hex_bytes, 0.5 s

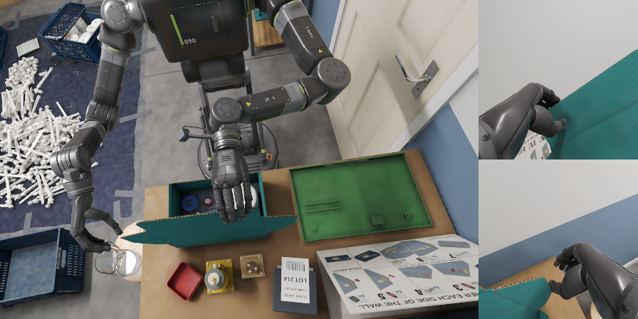R -412 687 109, 65 64 -41, -54 0 -84, 30, tips 15 24 124, 21 69 126, 4 70 125, -13 70 121, -27 72 109. L -89 583 143, 7 67 -74, -7 74 67, 22, tips 15 -29 125, 21 -66 126, 4 -65 126, -13 -66 122, -28 -69 109. Base. Camera 1776, -10 90 42, 99 11 0

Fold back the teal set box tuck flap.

800800800800800800AED8008008008008008008008008008008008008008008007FD8857CA8C2808806E3280D80180280085D7FD8008797FC80086F8017FD804801800800800
